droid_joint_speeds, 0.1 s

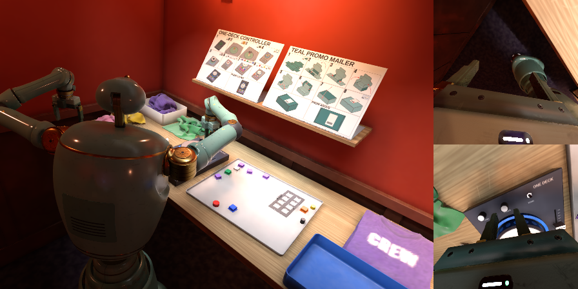R joints 111 33 -96 67 -119 109 43, 632 -246 90, 1 0 -100, -69 -72 -1, 34. L joints 169 83 -129 122 164 -140 93, 366 399 199, 0 0 -100, 0 -100 0, 110. Torso joints 230. Base. Camera -717 -454 826, 87 10 -49, 18 -98 11

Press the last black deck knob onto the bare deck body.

[0.01, 0.78, 0.06, 0.82, -0.08, 0.04, 0.64, 0.69, 0.00, -0.01, 0.00, 0.01, 0.01, 0.00, 0.01, 0.00, 0.000, 0.000, 0.000, 0.00]
